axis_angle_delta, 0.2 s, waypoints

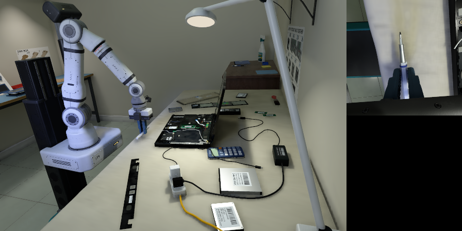R 363 113 32, 0 0 -100, 100 5 0, 11. Base. Camera 962 -798 505, -39 85 -35, 92 39 -9

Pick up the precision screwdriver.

position: -0.3 2.1 2.0; rotation: 0.00 0.00 -1.00 12.0; gripper: 0.9
base: 0.0 0.0 0.0
